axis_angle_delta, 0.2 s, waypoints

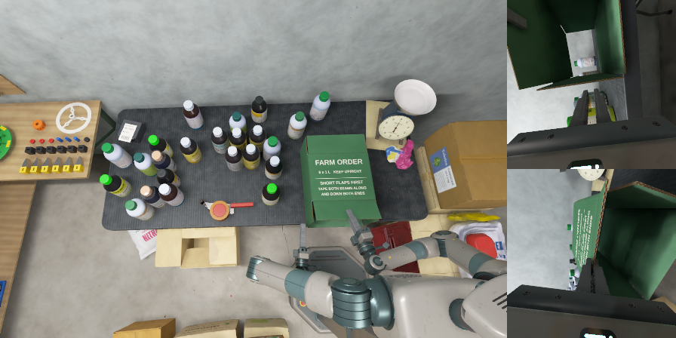R 395 55 979, 92 17 -36, -37 1 -93, 4. L 355 252 826, 99 -12 -3, -4 0 -100, 14. Base. Camera 184 495 2279, 33 1 -95, -3 -100 -2

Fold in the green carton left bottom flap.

right position: 0.2 -0.1 -0.8; rotation: 0.01 1.00 -0.01 2.6; gripper: 0.0
left position: 2.3 -3.6 0.0; rotation: -0.04 0.04 1.00 1.5
base: 0.0 0.0 0.0
